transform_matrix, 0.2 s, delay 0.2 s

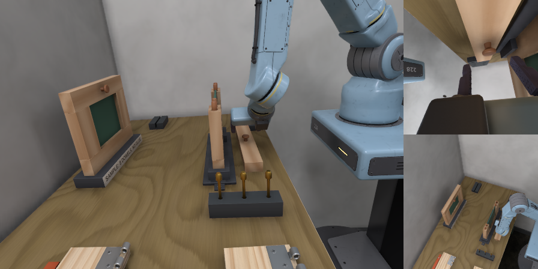R 388 32 71, 1 -65 -76, 100 2 -1, 65. Base. Camera 487 703 328, 10 -92 -37, -99 -7 -9
matrix: -0.020 1.000 0.010 0.388 0.762 0.022 -0.648 0.032 -0.648 -0.005 -0.762 0.071; gripper: 0.065
base: 0.000 0.000 0.000

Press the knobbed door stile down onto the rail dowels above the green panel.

matrix: -0.020 1.000 0.011 0.394 0.762 0.022 -0.647 0.033 -0.647 -0.005 -0.763 0.035
